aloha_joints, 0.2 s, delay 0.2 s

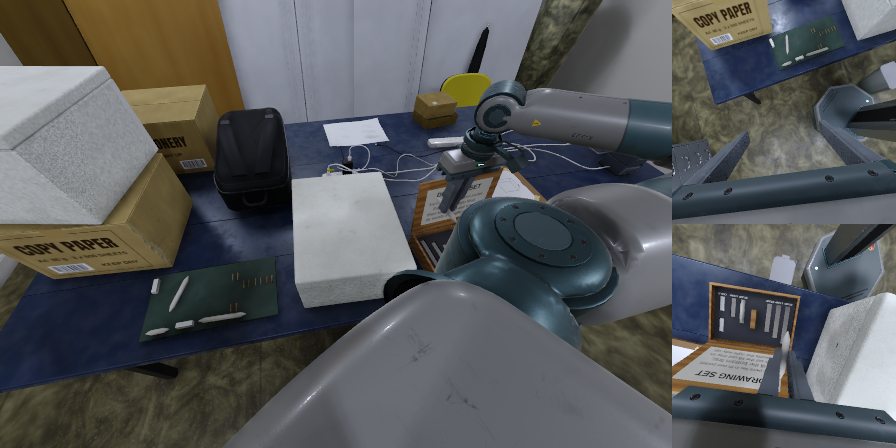R joints 86 121 -90 137 -91 86 44, 208 -562 977, 0 0 -100, 48 88 0, 12. L joints 105 94 -81 136 108 -90 -1, 373 414 1114, 21 -22 -95, -71 -70 0, 128. Torso joints 731. Base. Head -45 52. Camera 105 -53 1449, 44 -44 -78, -70 -71 0
[1.831, 1.649, -1.408, 2.374, 1.879, -1.569, -0.022, 1.00, 1.493, 2.116, -1.568, 2.389, -1.585, 1.499, 0.771, 0.09, 0.731, 0.000, 0.000, 0.000, -0.779, 0.901]

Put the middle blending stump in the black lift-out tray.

[1.832, 1.648, -1.406, 2.374, 1.879, -1.570, -0.021, 1.00, 1.511, 2.241, -1.984, 2.307, -1.869, 1.211, 0.615, 0.07, 0.730, 0.000, 0.000, 0.000, -0.776, 0.899]
